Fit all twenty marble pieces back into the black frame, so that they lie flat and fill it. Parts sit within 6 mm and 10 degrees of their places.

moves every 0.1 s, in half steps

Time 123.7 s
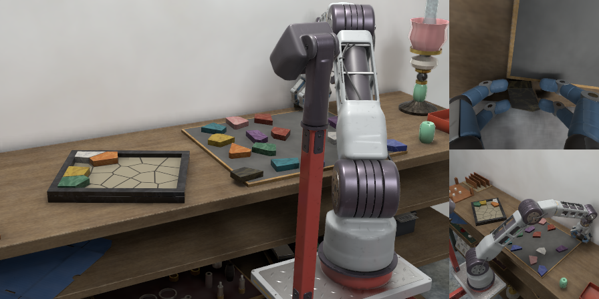C522 R569651715486599507422493438044t519470631i518530631m482530631r482470631e576570620

Ri500496500m500496500r500504500
Rt500496501i500495500m500499500r500505500
Ri500495500r500501500
Rt500497501i500495500
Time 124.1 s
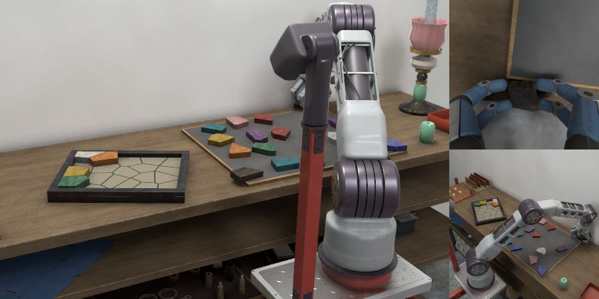C522 R569651716486599507422493438041t519467632i518525631m482530631r482472631e576570620

Ri500495500
Ri500495500
Ri500495500
Ri500495500
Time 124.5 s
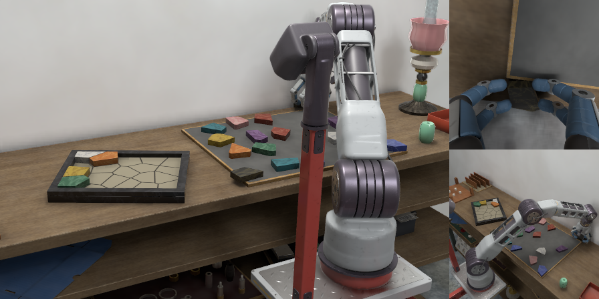C522 R569651716486599507422493438037t519467632i518520631m482530631r482471631e576570620

Rt500501499i500499499m500498499r500502499
Rt500505498i500495497m500493497r500507497
Rm500494498
Rm500494498r500507498
Ri500494498m500493498r500508498
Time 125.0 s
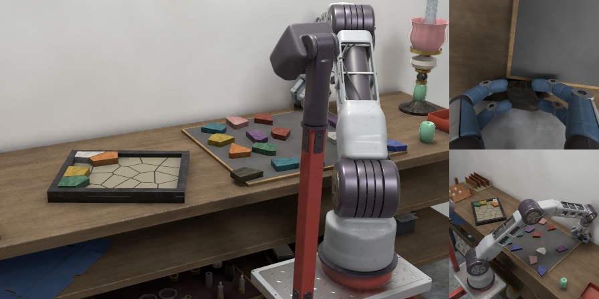C522 R569651716486599507422493438032t519470631i518518630m482529630r482472630e576570620

R500496500t500503499i500494497m500492497r500509497
R501490498t500504499i500493497m500491497r500510497
R502484494504500500500i500492496m500490497
R503480488508500501500i500491495m500489496r500511496
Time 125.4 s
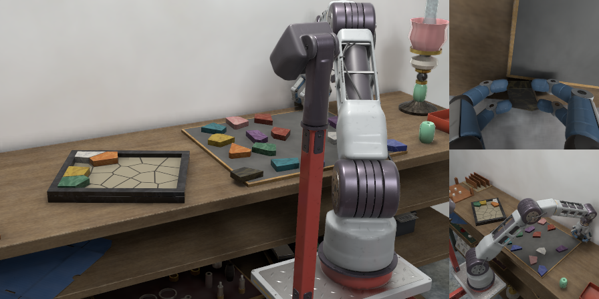C522 R569649715486599509422494438032t519471631i518518630m482528630r482472631e576568619

R503480477514500503500t500505499i500490495m500489496r500512496
R503484467516500504500i500489495m500489496r500514495
R499486454516500504500t500506498i500488494m500488495r500515494
R494490446514500503500m500487495
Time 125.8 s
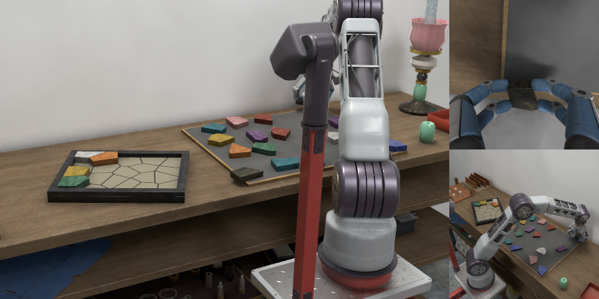C522 R569646707483596520422499437031t519471631i518518630m482528630r482472631e577558608

R489492446511500505500t500507497i500487493m500486494r500516493
R488496456507500503500i500486492m500485494r500517493
R490498472
R493498484
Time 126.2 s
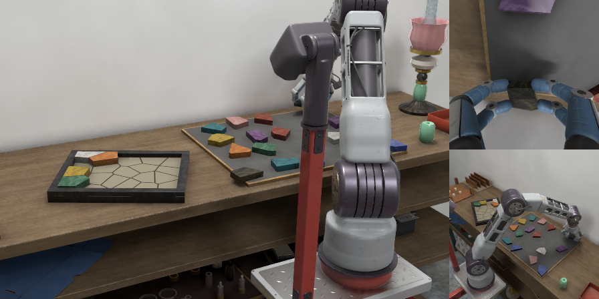C522 R566645699481595525422501437031t519471631i518518630m482528631r482472631e576551597

hold
hold
R498502499
R499502493
R498502484
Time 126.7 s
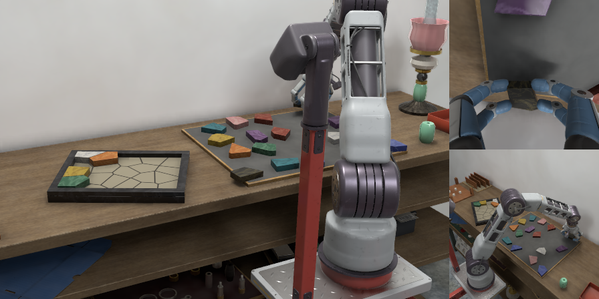C522 R566645698481595524422501437031t519471631i518518630m482528631r482472631e576550597

R497504475
R497510471
R495512474
R496514479
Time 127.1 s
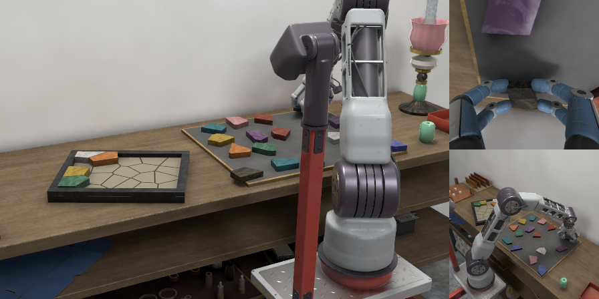C522 R565647692481595524422501437031t519471631i518518630m482528631r482472631e576548593

R499514487
R500510494
R501506498
R500502500
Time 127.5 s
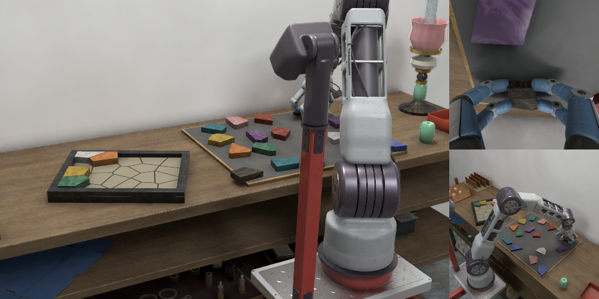C522 R565650690481595524422501437031t519471631i518518630m482528631r482472631e576548592

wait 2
Rt500503499i500493496m500492497r500509497
Rt500499500i500499500m500499500r500501500
Ri500501500m500501500r500499500
hold
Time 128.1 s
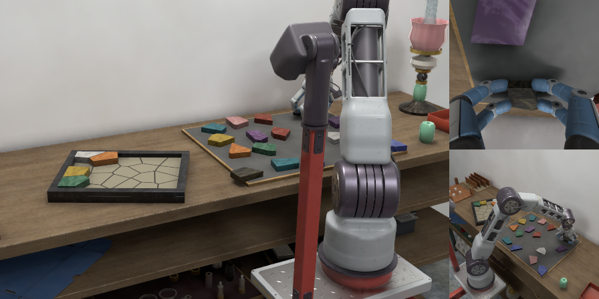C522 R565650691481595524422500437033t519470631i518519631m482528631r482471631e576548592

Rt500499500i500501500m500502500r500498500
Ri500501500m500502500
Rt500495501i500505500m500505503r500495503
Rt500495503i500511500m500507506r500493507
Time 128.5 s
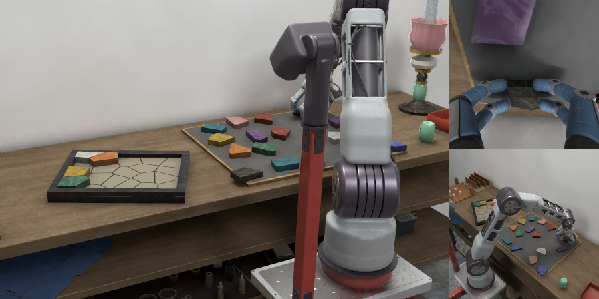C522 R565650691481595524422501437037t519468631i518521631m482531631r482469632e576548592

Rt500497503i500514503m500505504r500495504
Ri500510504m500501501r500499501
Rt500499502m500499499r500501498
Ri500503502
Ri500504501
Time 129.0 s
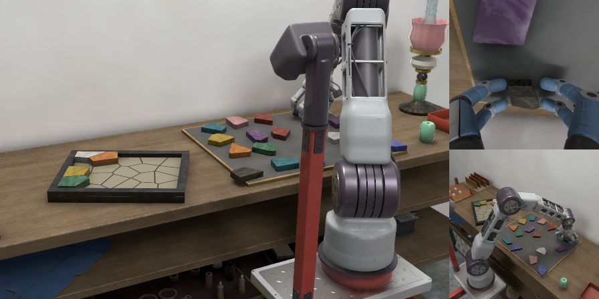C522 R565649691481595524422501437049t519467634i518532634m482534635r482465634e576548592

hold
R497502501t500497501i500505502
R497500501
R499500502497498497500t500497501
R499500502489494489500i500503501
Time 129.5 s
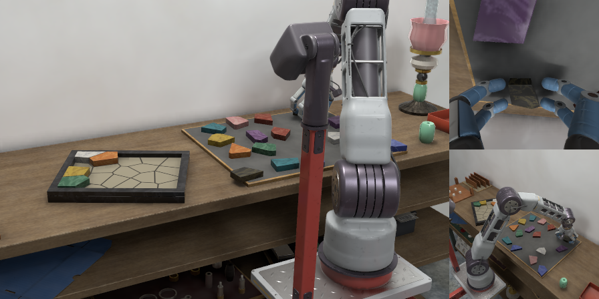C522 R565649691482596523423501437055t519464635i518535635m482534635r482465634e576548593

R497502503483490484500t500501500
R496504505478488480500i500500499
R497502507478488480500i500498499
R498502506482490482500
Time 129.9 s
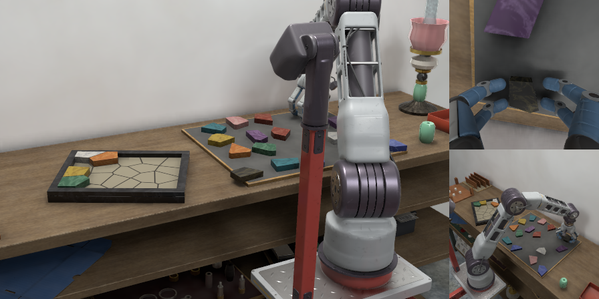C522 R565649691494599508428501431055t519465635i518536635m482534635r482465634e572553600

R498502504486492486500
R499500502492494493500
R501500503497498497500
R500500500
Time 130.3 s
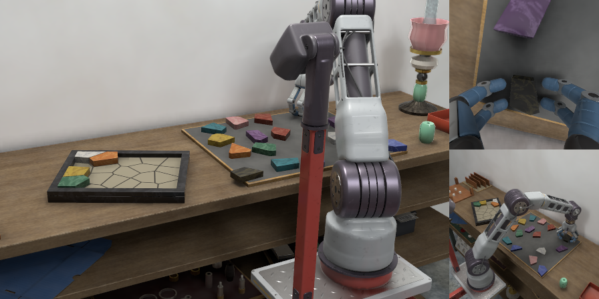C522 R565649692501600501431501428054t519465635i518535634m482534635r482465634e571555604

hold
hold
hold
R499498502498500499500t500503496i500496496m500497496r500504496
R499496502t500504496i500495496m500496496r500505496
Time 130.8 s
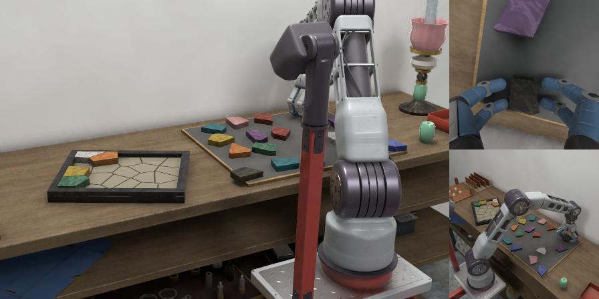C522 R565649692501600501431501428052t519466633i518534633m482533634r482466633e570555604

Ri500495497m500496497r500505497
R500500500t500502499i500496499m500496499r500504499
Ri500495500m500495500r500505500
Rt500502500i500495500m500500499r500499500
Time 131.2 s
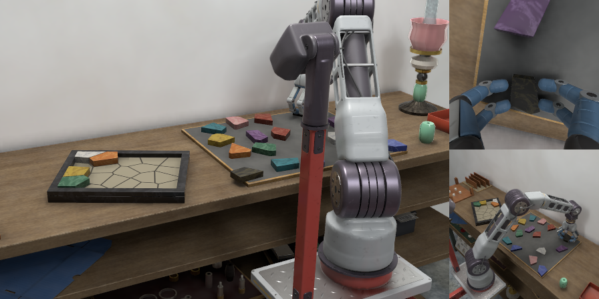C522 R565649692501600501431501428042t519470630i518528630m482530631r482470631e570556604

Rt500503500i500495500r500499500
Rt500506500i500495500
Ri500495500
Ri500501500
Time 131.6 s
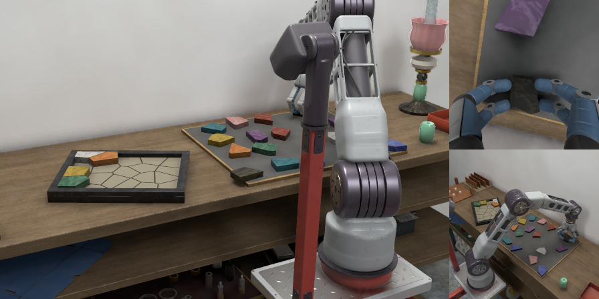C522 R565649692501600501431501428033t519475631i518523631m482531630r482469631e570556604

Rt500499500i500497499m500497500r500504499
Rt500501499i500494497m500494499r500506498
Ri500493498
Rt500502499
Rr500505499
Ri500495498
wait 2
R500496500
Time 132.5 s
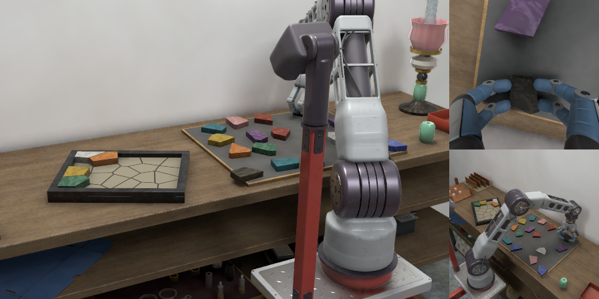C522 R565649692501600501431501428032t519474630i518522630m482529630r482470630e570555604

R500490500
R498474499500502500500
R491462494500506500500t500503499i500495498r500505499
R471460475500516500500i500494497m500495498r500506498
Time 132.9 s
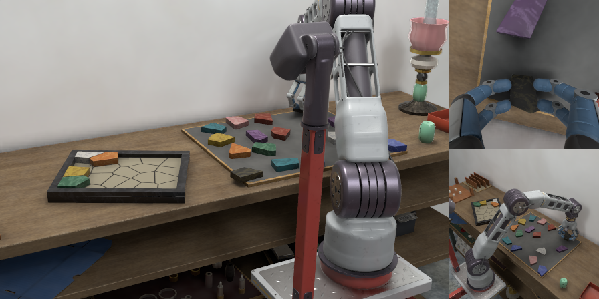C522 R565645692501600500430501429032t519474630i518522630m482528630r482471630e570554602

R447468455500526500500t500504498i500493497m500494498r500507498
R430478439500534500500t500505498i500492497m500493498r500508498
R422488432497538501500i500491496m500492497r500509497
R419496428497538501500i500490496m500491497r500510497
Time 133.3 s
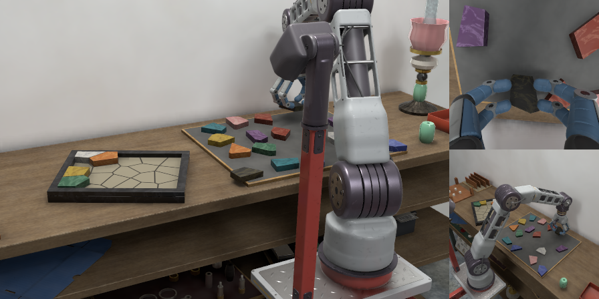C522 R553640681501600501417501445032t519474631i518522630m482528630r482471631e566548592

R417498428500538500500t500506497i500489495m500490496r500511496
R417498428500540500500t500507497m500489496r500512496
R417498428497540501500t500508496i500488494r500513495
R416498429497540501500i500487494m500488495r500514495
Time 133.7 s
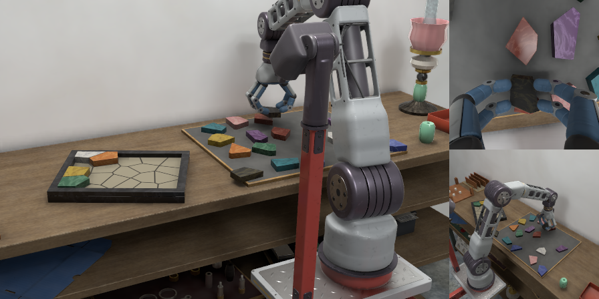C522 R533639664501600500403501475031t519474631i518522630m482528630r482471631e561544582

R416498429500540500500t500509496i500486494m500487495r500514494
R417500428500538500500
R417500428497538501500
R417498428499540502500
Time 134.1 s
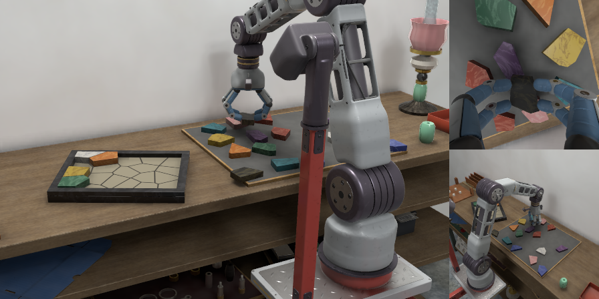C522 R515639648501600500400501503031t519475631i518522630m482528630r482471631e556541574

R417498428500540500500
R417498428500540500500
R419500428497540501500
R419498428499538502500
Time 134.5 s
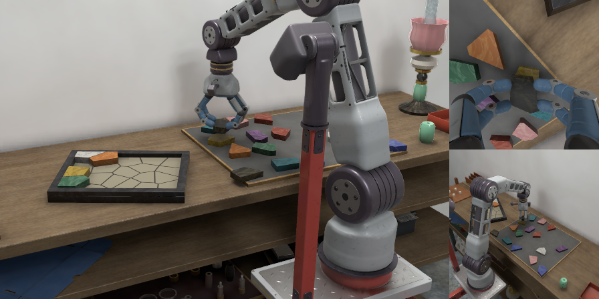C522 R499639635501600500404501529031t519475631i518522631m482528630r482471631e552540568

R417500428499538502500
R417500428500540500500
R417500428500540500500
R417498428499540502500
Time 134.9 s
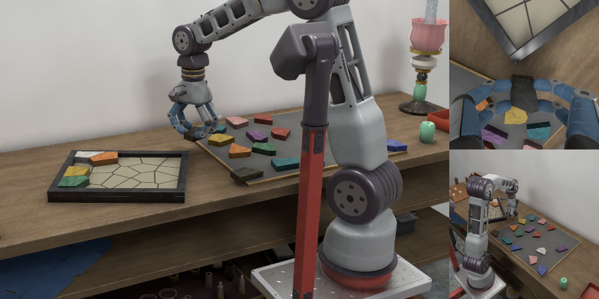C522 R481639619500600500417500556031t519475631i518522631m482528630r482471630e546541564

R417500428499540502500
R419500428500538500500
R419500428500538500500
R417500428499540502500
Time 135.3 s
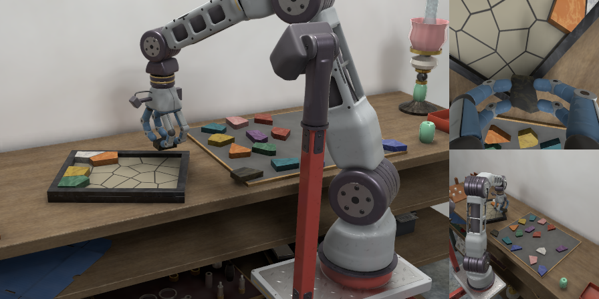C522 R464639604500600501436499577031t519475631i518522631m482528630r482471630e538543560

R417500428499540502500
R417500428500540500500
R420502431500538500500
R430506437500534500500
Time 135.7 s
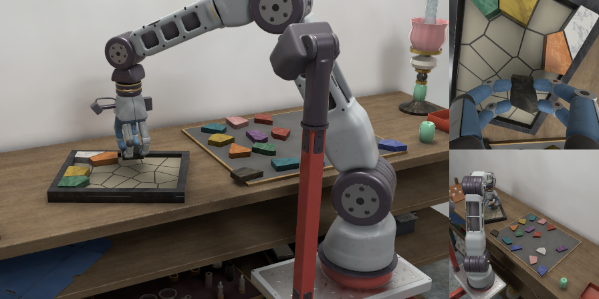C522 R443639586500600501465499594031t519475631i518522631m482528630r482471630e527547557

R443508449499528502500
R462512467499520502500
R479514483500512500500
R492510493
